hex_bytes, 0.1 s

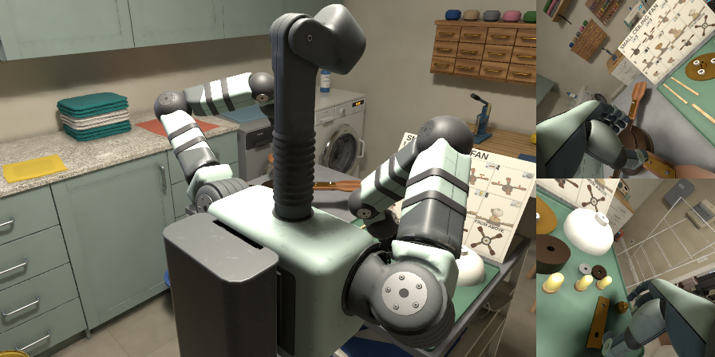R 345 643 763, 0 100 0, 98 0 -19, 37, tips 13 3 99, 13 70 93, 5 36 63, -8 34 56. L 78 430 1079, 0 100 0, -60 0 -80, 48, tips 13 -9 104, 17 -70 106, 4 -70 105, -10 -71 103. Base. Camera 712, -1 42 91, 100 1 0

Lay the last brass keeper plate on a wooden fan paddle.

7FB8048127FE7FC8F8AD38028257F980082A7FC80080080080080080080080080080080080066F800800800800800800800800800800800800800800800
